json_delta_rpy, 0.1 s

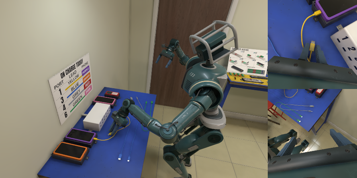R 338 -254 259, 37 44 -82, 77 -64 0, 110. L 567 384 21, 39 45 -80, 76 -65 1, 22. Base. Camera 289 1052 782, 18 -83 -52, -97 -24 4

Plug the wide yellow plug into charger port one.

{"left": {"position": {"x": 0.4, "y": -0.6, "z": -0.7}}}
